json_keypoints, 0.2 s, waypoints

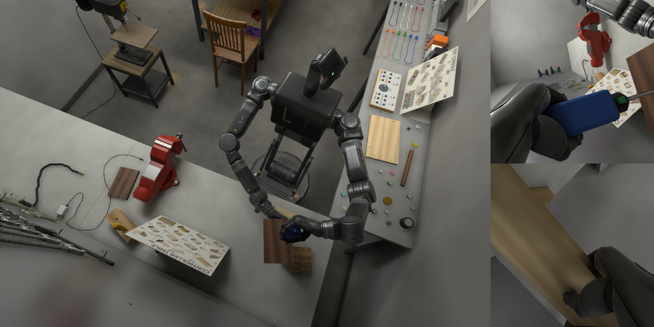R 595 201 192, 85 52 10, -49 84 -21, 8, tips 14 39 124, 20 64 125, 4 61 125, -13 58 121, -27 59 109. L 628 196 463, 78 -33 -53, 39 92 -2, 5, tips 16 -35 122, 21 -63 124, 5 -47 122, -12 -55 120, -28 -57 109. Base. Camera 799 134 1380, -35 -21 -91, -50 87 -1
{"right": {"points": [493.5, 139.0, 180.3, 602.3, 189.3, 195.0, 588.3, 213.4, 189.1], "thumb": [14.4, 39.3, 123.6], "index": [20.0, 64.0, 124.7], "middle": [3.7, 61.3, 124.6], "ring": [-13.1, 58.4, 120.7], "little": [-27.3, 58.8, 108.9]}, "left": {"points": [535.3, 236.0, 527.2, 633.3, 207.4, 463.0, 623.7, 184.4, 463.5], "thumb": [15.7, -35.0, 122.3], "index": [21.3, -62.8, 123.8], "middle": [5.1, -47.3, 122.1], "ring": [-12.2, -55.2, 120.1], "little": [-27.6, -57.1, 109.2]}, "base": [0.0, 0.0, 0.000]}

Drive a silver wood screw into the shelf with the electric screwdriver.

{"right": {"points": [493.7, 136.7, 177.4, 600.6, 190.5, 190.6, 590.8, 207.4, 186.3], "thumb": [14.9, 77.7, 100.9], "index": [19.9, 40.4, 114.8], "middle": [4.7, 47.4, 117.6], "ring": [-12.1, 51.5, 117.9], "little": [-27.4, 58.7, 108.9]}, "left": {"points": [519.2, 257.7, 539.2, 616.7, 227.2, 475.4, 609.1, 208.7, 475.8], "thumb": [20.3, -69.6, 105.4], "index": [20.4, -46.2, 118.6], "middle": [5.1, -42.8, 120.2], "ring": [-11.9, -53.3, 119.6]}, "base": [0.1, 0.0, 0.000]}
